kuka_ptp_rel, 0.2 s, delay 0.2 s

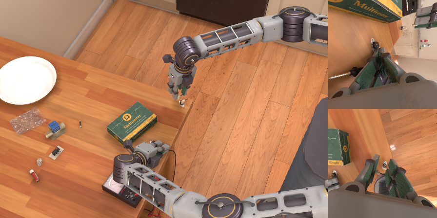R joints 67 23 -70 76 -119 90 83, 675 -99 82, 14 -3 -99, -58 -81 -6, 27. L joints 73 30 -102 51 152 -69 168, 651 113 18, -18 -81 -56, -5 -56 83, 0. Torso joints 415. Camera 302 874 1429, 23 -53 -82, -92 -39 -1

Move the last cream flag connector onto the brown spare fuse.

R: PTP_REL {A1 -0.50, A2 -0.10, A3 -0.15, A4 -0.68, A5 -0.17, A6 -0.55, A7 0.23}
R: GRIP(0.0)
